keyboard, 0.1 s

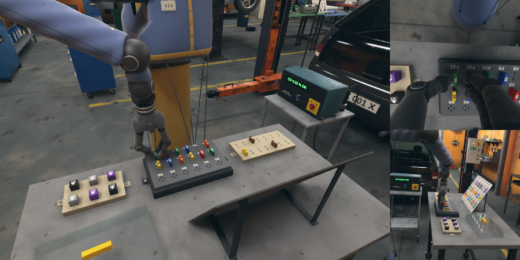R -146 541 635, 5 100 2, 93 -6 35, 2, tips 0 -13 176, 15 12 177, -15 12 177. Base. Camera 620, 0 57 82, 100 0 0

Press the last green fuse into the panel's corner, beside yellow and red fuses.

> f1 x2
